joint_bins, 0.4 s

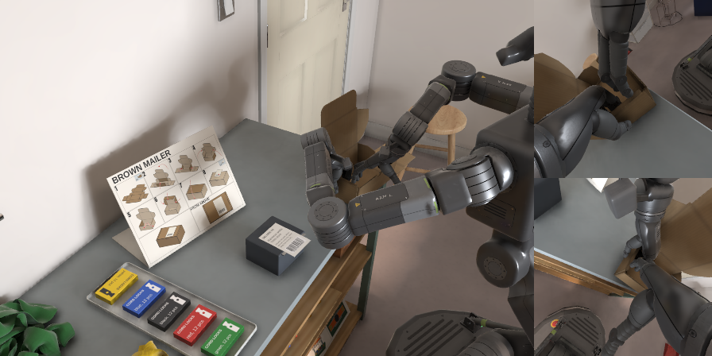R joints 98 -9 -93 99 69 -89 99, 332 170 875, -25 -4 -97, 95 18 -26, 96, tips 15 -37 106, 21 131 106, 4 130 108, -12 131 104, -31 125 83. L joints 60 52 -55 98 95 -75 -50, 461 204 815, 0 5 -100, -6 100 5, 5, tips 16 -37 124, 21 -57 126, 4 -56 123, -12 -54 121, -27 -53 109. Torso joints 225. Base. Camera -459 1198 1831, 64 -50 -59, -61 -79 0

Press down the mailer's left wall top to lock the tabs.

116 129 132 128 118 121 125 255 128 128 128 128 128 128 128 128 128 128 128 128 128 128 128 128 128 128 127 128 128 127 0 127 129 128 128 127 128 128 128 128 128 128 128 128 128 128 128 128 128 128
